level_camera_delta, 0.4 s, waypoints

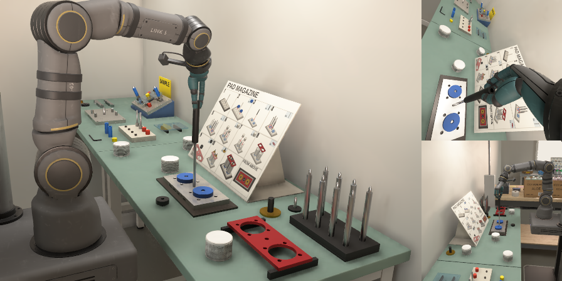R -31 234 1105, -1 100 -1, 18 1 98, 10, tips 13 26 104, 20 48 105, 6 49 105. Base. Camera 1340, 1 29 96, 100 -3 0

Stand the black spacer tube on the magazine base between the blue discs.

R500568500500500500490t501508498i499495498m500497499 B500500500
